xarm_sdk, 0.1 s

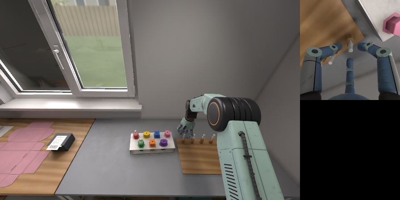R 594 -21 120, -1 1 -100, 91 42 0, 40, tips 0 -29 146, 24 14 146, -24 14 146. Base. Camera 57 213 799, 81 3 -58, 4 -100 0
arm.set_servo_cartesian([594.4, -21.2, 120.0, -179.7, -0.7, 114.5])
arm.set_gripper_position(242)
arm.move_thumb(0.0, -28.8, 146.3)
arm.move_index(24.2, 13.9, 146.3)
arm.move_middle(-24.4, 13.8, 146.1)
base.move(0.0, 0.0, 0.0)

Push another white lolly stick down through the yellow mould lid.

arm.set_servo_cartesian([593.9, -21.2, 106.4, -179.7, -0.6, 114.5])
arm.set_gripper_position(199)
arm.move_thumb(0.0, -24.8, 146.3)
arm.move_index(20.7, 12.2, 146.3)
arm.move_middle(-20.9, 12.1, 146.2)
base.move(0.1, 0.0, 0.0)
